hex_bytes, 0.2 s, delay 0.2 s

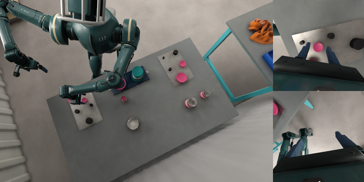R -667 979 402, 0 100 0, -100 0 8, 110. L -375 1094 230, 21 98 1, 0 1 -100, 55. Base. Camera 1146, 0 97 26, 100 0 0

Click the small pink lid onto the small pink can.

80080080080080080000080080080080080080080D800800800
